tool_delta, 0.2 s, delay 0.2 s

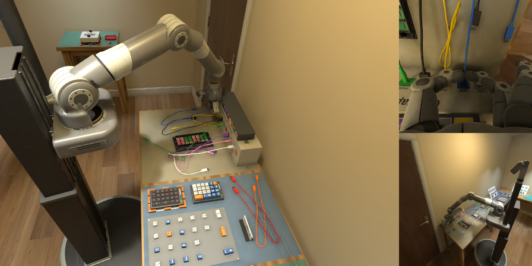R 133 847 1124, 6 100 7, -27 -6 96, 0, tips 0 -14 159, 30 112 166, 0 8 160, -30 113 167. Base. Camera 1716, 4 68 73, 100 -7 0

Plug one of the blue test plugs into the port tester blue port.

R500501496500500500505t500497499i500512491m500507499r500512491 B501500499
